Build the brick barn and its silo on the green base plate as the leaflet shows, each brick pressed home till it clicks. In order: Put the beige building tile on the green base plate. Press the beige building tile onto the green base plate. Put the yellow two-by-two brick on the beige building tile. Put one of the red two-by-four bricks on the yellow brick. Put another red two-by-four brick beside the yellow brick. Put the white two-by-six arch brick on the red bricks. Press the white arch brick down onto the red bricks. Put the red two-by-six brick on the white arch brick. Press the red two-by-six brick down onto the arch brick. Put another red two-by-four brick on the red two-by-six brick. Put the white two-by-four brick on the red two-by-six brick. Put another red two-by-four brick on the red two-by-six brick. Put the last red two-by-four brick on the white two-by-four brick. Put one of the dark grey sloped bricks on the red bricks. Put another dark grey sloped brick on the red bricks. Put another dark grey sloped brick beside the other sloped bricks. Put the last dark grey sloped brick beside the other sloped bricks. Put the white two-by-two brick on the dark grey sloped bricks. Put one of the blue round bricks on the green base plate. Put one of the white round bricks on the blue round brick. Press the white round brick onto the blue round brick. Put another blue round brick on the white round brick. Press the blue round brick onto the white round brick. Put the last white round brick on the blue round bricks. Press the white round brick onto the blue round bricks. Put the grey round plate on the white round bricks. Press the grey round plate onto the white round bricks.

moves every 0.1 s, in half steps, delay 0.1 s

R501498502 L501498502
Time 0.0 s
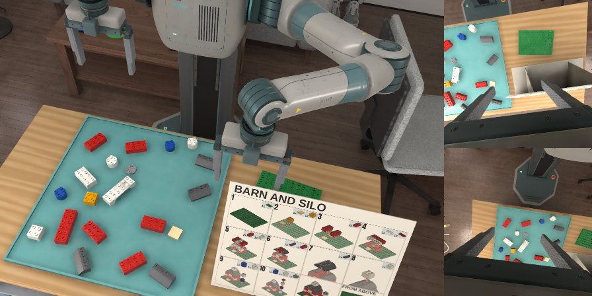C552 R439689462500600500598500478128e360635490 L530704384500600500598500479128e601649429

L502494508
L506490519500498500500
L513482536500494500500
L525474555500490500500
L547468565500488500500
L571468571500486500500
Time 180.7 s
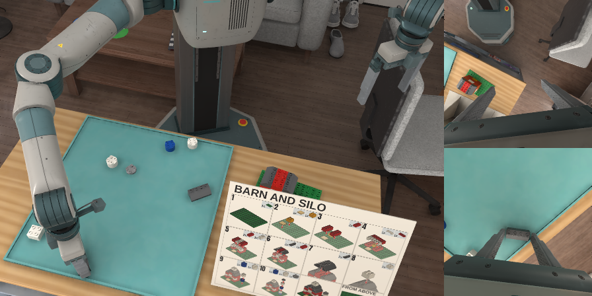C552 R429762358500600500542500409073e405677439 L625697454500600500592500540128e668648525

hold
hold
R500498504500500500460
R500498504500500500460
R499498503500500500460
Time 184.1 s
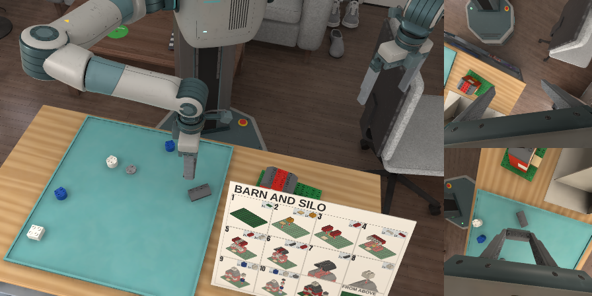C552 R499735418500600500491500400063e414656437 L625697454500600500592500540128e668648525

R634480536500524500500e627482465
R635482526502524499500e632484471
R636482515499524498500
R636484503499522498500
R636488490499520498500
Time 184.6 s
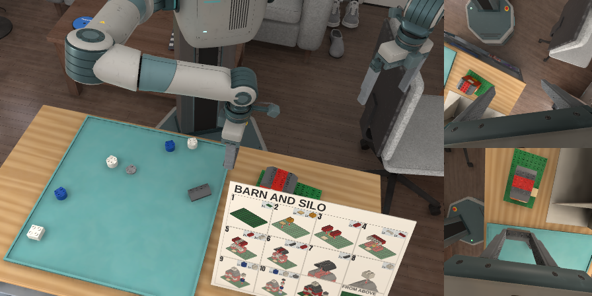C552 R527732424499600500474500404063e441651430 L625697454500600500592500540128e668648525

R633496480499518498500
R623510471499514498500
R606526469
R574540473
R541546482
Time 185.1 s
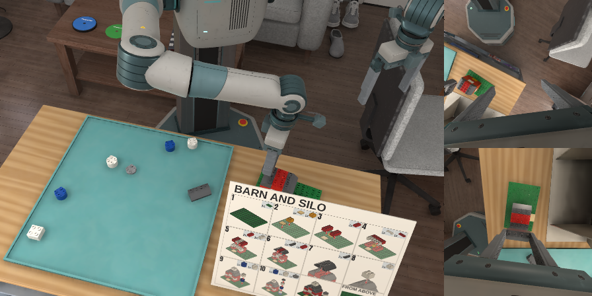C552 R553733419499600501463500407063e468653429 L625697454500600500592500540128e668648525

R516540491
R503528496
R497516499
hold
hold
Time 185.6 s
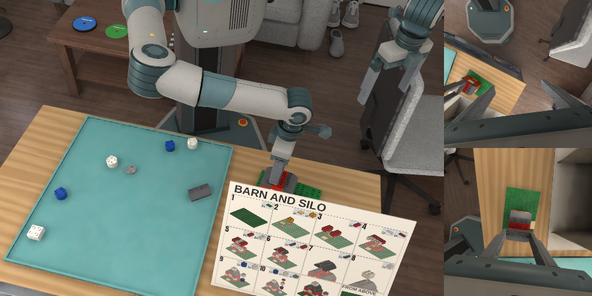C552 R557740418500600500463500407063e473659429 L625697454500600500592500540128e668648525

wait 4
R496498502
hold
hold
R494502501499502498500
R494506501
R494512501
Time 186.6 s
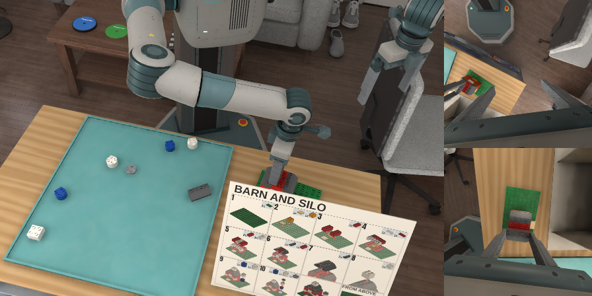C552 R557741418500600500463500407063e473659429 L625697454500600500592500540128e668648525

R496514502
hold
hold
R499504503500500500500
hold
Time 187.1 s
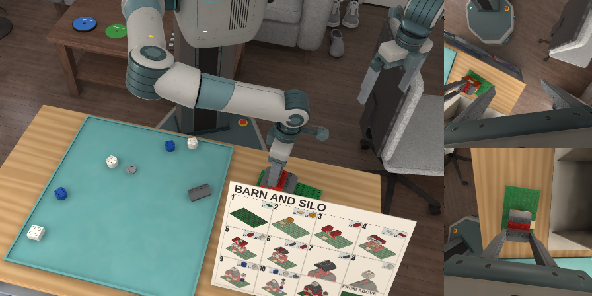C552 R556743418500600499463499407063e472660428 L625697454500600500592500540128e668648525

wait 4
R499500503
R501496502500498500500
hold
R499498503
R496502502
R496504502
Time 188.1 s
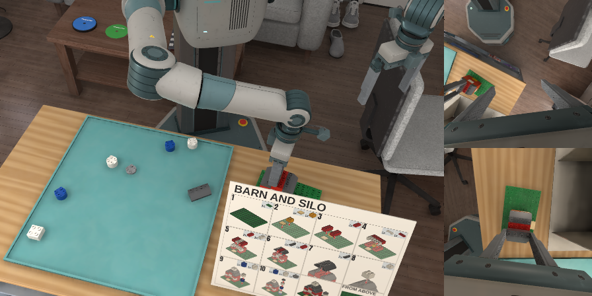C552 R557742418500600499463499407063e473660428 L625697454500600500592500540128e668648525

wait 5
R498500501
R496496502
hold
R496498502
R498502501
R498504501
Re503502501
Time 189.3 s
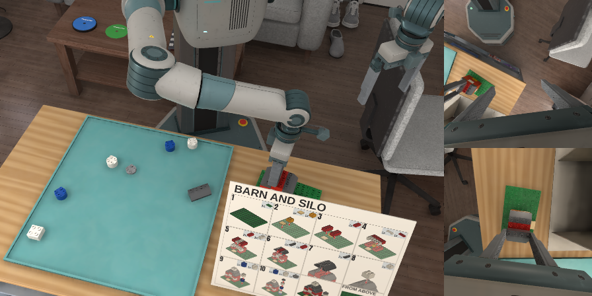C552 R557743418500600499463499407063e473660428 L625697454500600500592500540128e668648525

hold
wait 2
R498510501
R498518501
R498524501
R498528501
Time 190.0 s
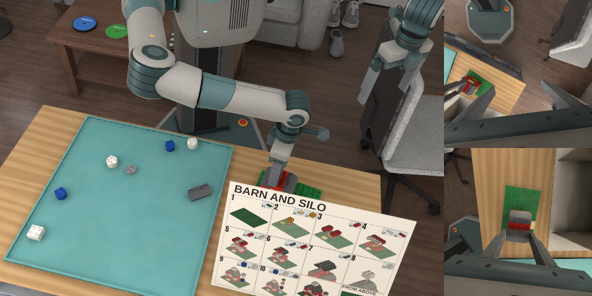C552 R557743418500600499463499407063e473660428 L625697455500600500592500540128e668648525

R498528501
R498522501
R498512501
R498500501
R498496501
R498494501
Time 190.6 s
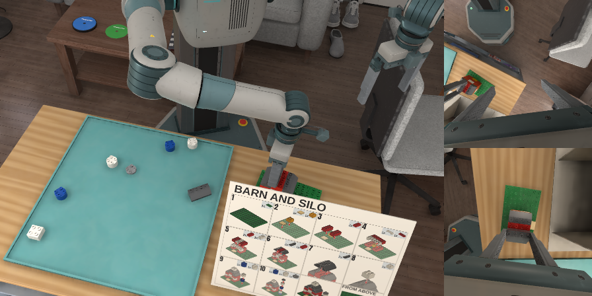C552 R557744418500600499463499407063e473660428 L625697454500600500592500540128e668648525

hold
hold
hold
hold
hold
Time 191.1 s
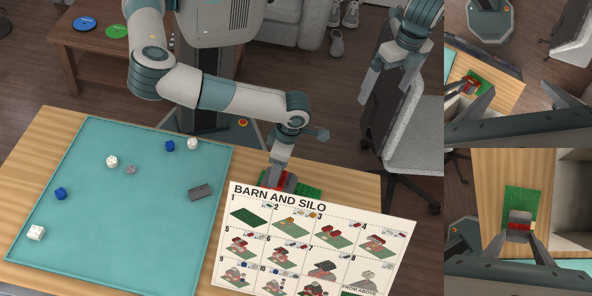C552 R557743418500600499463499407063e473660428 L625697454500600500592500540128e668648525

R498498501
R496500502
hold
R496500502499500498510
R498498501
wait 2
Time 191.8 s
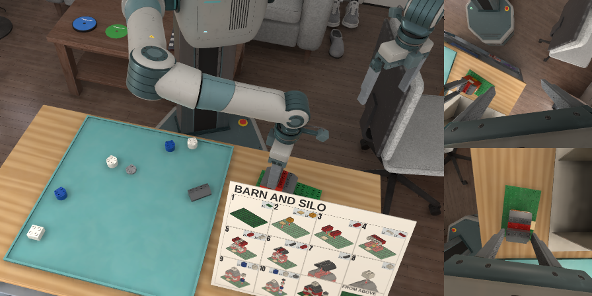C552 R556743417500600499463499407073e473660428 L625697454500600500592500540128e668648525

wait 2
R496488502
R496476502
R493452504500502500500
R485434506500506500503
R454434512500516500500
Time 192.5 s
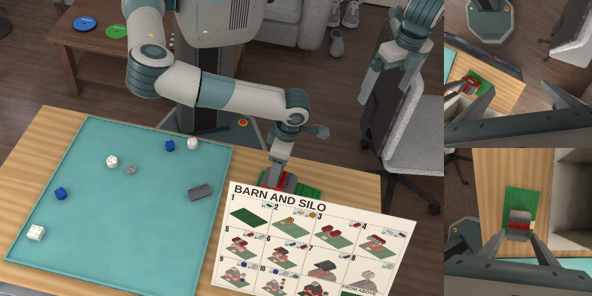C552 R557741417500600499463499407073e472658429 L625697454500600500592500540128e668648525

R421450518500528500500e428462501
R392476520503538501500e402470501
R380498518503544501500
R378516510503548501500
R378526503503550501500
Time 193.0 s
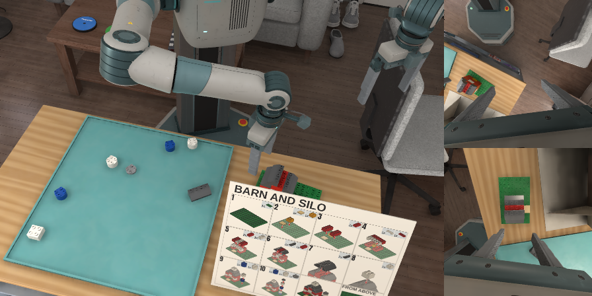C552 R541732420500600499446499416076e457650429 L625697454500600500592500540128e668648525

R379532495501550502500
R381538487500550500500
R387546480500548500500
R393552474502546499500
R409560475503538501500e432532512
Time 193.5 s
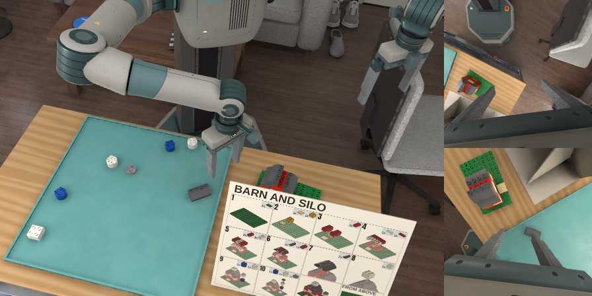C552 R517739418500600499419500441076e434653431 L625697454500600500592500540128e668648525

R428566478501528502500
R454562486498516501500
R476552493498508501500
R490536499
R496524500
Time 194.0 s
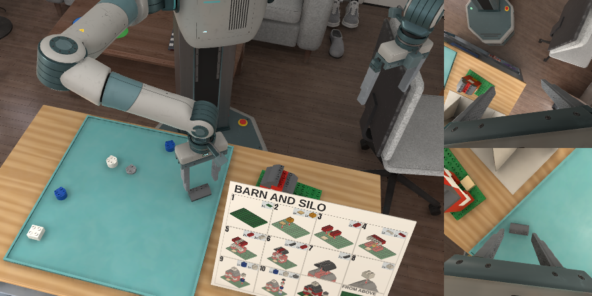C552 R503752414500600500410500457076e423660433 L625697454500600500592500540128e668648525

R498512501
hold
hold
hold
hold
hold
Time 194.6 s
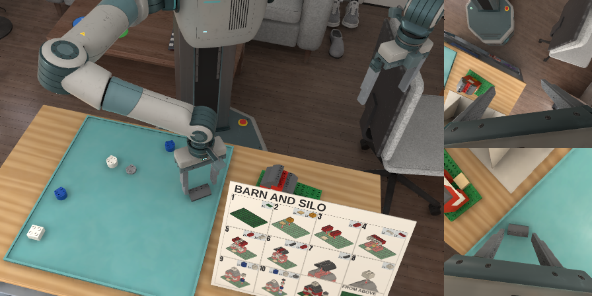C552 R503755414500600500409500458076e423662432 L625697454500600500592500540128e668648525

hold
R501498502
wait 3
R500512500
R499526498
R499536498
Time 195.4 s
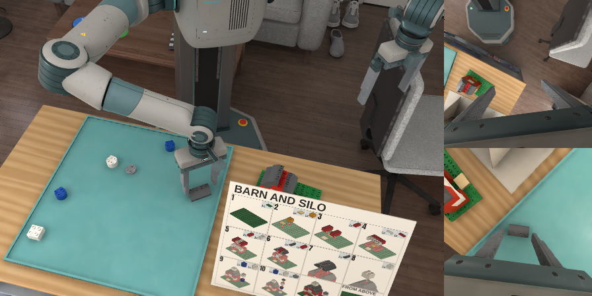C552 R503756414500600500409500458076e424662432 L625697454500600500592500540128e668648525

R497536499
R498530501
R499522503
hold
hold
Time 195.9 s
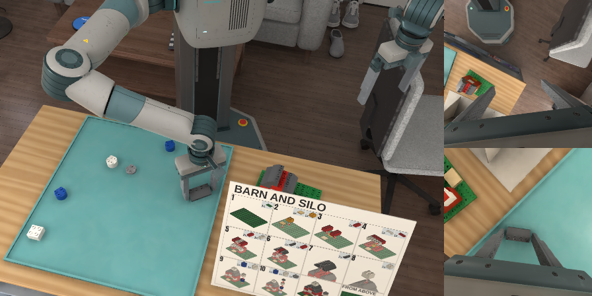C552 R503763413500600500409500458076e425666431 L625697454500600500592500540128e668648525

R498500501
R498500501500500500460
R498500501502500499460
R499498503502500499460
R499498503500500500490
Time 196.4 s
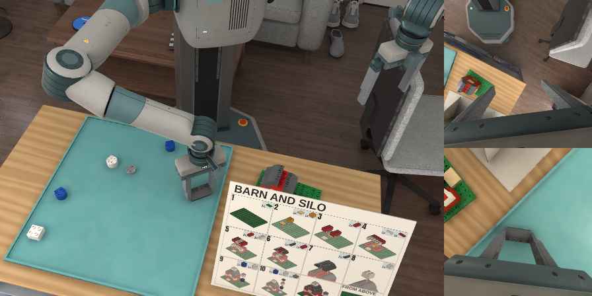C552 R503763413500600500409500458062e425667431 L625697454500600500592500540128e668648525

R499498503500500500490
R498498501500500500490
hold
hold
hold
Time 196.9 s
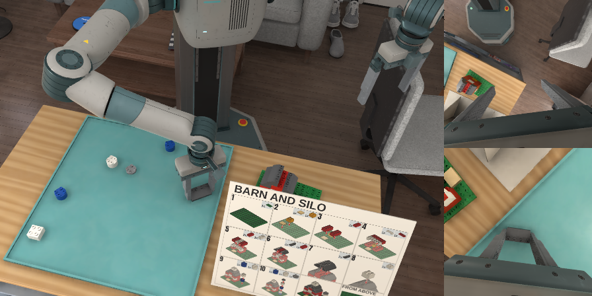C552 R503763413500600501409500458062e425667431 L625697454500600500592500540128e668648525

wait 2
R499488503
R501472502
R508444507499496498500
R520422512500488500500e514452501
R546408521500478500500
